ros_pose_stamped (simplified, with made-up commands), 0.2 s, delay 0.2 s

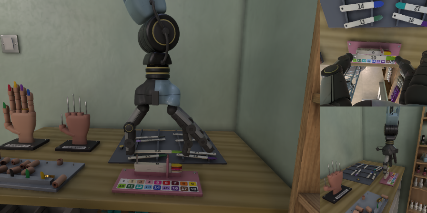R 334 -477 90, -1 0 -100, -25 -97 0, 122, tips 0 -72 179, 30 126 156, 0 73 179, -30 126 155. Base. Camera -134 -397 284, 97 -18 -18, -18 -98 0
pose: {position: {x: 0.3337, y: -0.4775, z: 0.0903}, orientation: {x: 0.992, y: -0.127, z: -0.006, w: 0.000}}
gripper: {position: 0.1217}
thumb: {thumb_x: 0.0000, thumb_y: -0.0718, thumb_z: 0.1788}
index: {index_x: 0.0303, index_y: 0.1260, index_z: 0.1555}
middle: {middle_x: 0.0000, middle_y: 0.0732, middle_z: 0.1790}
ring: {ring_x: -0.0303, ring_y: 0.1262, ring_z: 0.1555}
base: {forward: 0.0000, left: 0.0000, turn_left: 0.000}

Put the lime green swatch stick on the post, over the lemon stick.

pose: {position: {x: 0.3338, y: -0.4772, z: 0.0780}, orientation: {x: 0.992, y: -0.126, z: -0.006, w: 0.000}}
gripper: {position: 0.1071}
thumb: {thumb_x: 0.0000, thumb_y: -0.0671, thumb_z: 0.1796}
index: {index_x: 0.0303, index_y: 0.1254, index_z: 0.1561}
middle: {middle_x: 0.0000, middle_y: 0.0674, middle_z: 0.1799}
ring: {ring_x: -0.0303, ring_y: 0.1255, ring_z: 0.1562}
base: {forward: -0.0001, left: 0.0000, turn_left: 0.000}
